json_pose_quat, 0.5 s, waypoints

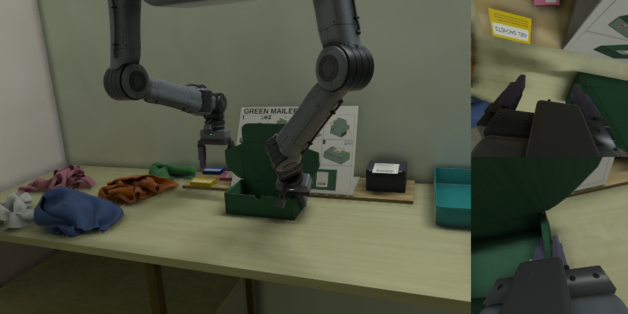R 231 -137 28, 62 1 -78, 1 -100 0, 13. L 281 168 114, -10 0 -99, 2 -100 -1, 94. Base. Camera -991 -504 525, 87 41 -26, 41 -91 -8
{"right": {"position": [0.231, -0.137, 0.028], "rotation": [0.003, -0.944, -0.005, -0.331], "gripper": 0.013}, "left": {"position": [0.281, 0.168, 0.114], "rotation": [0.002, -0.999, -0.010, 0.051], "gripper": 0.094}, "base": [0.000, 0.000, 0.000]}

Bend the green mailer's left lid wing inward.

{"right": {"position": [0.230, -0.137, 0.023], "rotation": [0.003, -0.940, -0.005, -0.342], "gripper": 0.003}, "left": {"position": [0.247, 0.144, 0.115], "rotation": [0.001, -0.999, -0.009, 0.051]}}
